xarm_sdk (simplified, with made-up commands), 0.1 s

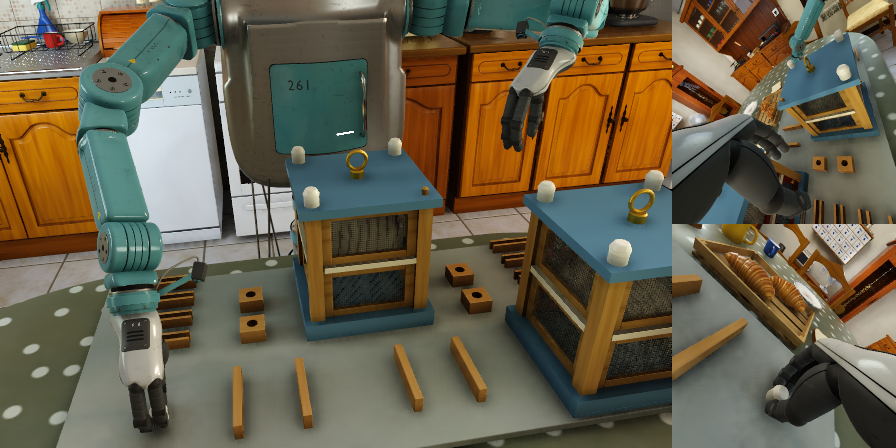R 679 -308 31, 0 0 -100, 100 -1 0, 17, tips 15 29 125, 21 62 126, 4 61 126. L 447 288 285, 0 0 -100, -63 77 0, 59, tips 15 -10 124, 21 -84 125, 4 -84 125. Base. Camera 1233 -149 591, -87 14 -48, 17 98 -3
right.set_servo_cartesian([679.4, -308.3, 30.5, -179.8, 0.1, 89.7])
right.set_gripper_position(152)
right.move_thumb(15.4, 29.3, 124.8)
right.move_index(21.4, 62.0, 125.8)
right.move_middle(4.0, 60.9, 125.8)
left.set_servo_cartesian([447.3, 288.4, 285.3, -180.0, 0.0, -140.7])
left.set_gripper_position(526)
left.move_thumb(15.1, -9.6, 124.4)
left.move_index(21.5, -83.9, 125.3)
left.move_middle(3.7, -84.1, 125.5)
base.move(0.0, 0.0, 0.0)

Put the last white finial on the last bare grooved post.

right.set_servo_cartesian([679.3, -308.1, 30.5, -179.8, 0.1, 89.7])
right.set_gripper_position(11)
right.move_thumb(15.4, 31.3, 123.8)
right.move_index(21.4, 60.0, 124.8)
right.move_middle(4.0, 59.9, 124.8)
left.set_servo_cartesian([447.2, 288.4, 285.2, -180.0, 0.0, -140.7])
left.set_gripper_position(529)
left.move_thumb(15.5, -9.2, 124.5)
left.move_index(21.4, -83.5, 125.3)
left.move_middle(3.8, -83.7, 125.5)
